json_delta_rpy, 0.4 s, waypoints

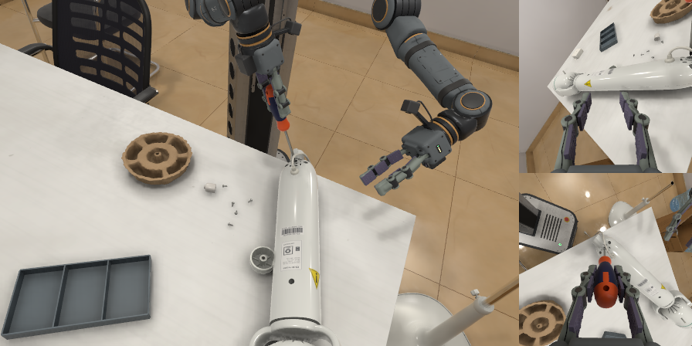R 368 -140 230, 19 34 -92, 93 26 28, 30. L 575 1 177, 17 -86 -48, -84 12 -52, 50. Camera 916 -405 683, -61 27 -74, 32 95 9

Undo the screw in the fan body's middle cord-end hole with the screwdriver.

{"right": {"position": {"x": 5.0, "y": 8.6, "z": -22.2}, "rotation": {"roll": 0.1, "pitch": 0.0, "yaw": -0.1}, "grip": 0.01}, "left": {"position": {"x": 0.1, "y": 0.1, "z": -0.1}}}
